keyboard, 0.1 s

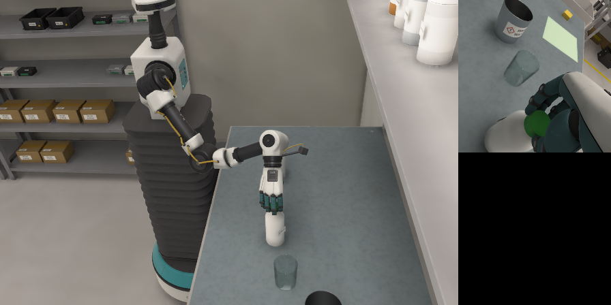R 83 977 991, 2 100 -2, -14 -2 -99, 24, tips -2 27 121, 23 60 123, 5 71 124, -13 65 122, -27 64 109. Camera 1145, -5 60 80, 100 8 0

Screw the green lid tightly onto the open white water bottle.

> r6 q1 x14 thumb -10 -18 6 index 1 8 3 middle 1 7 2 ring -1 3 1
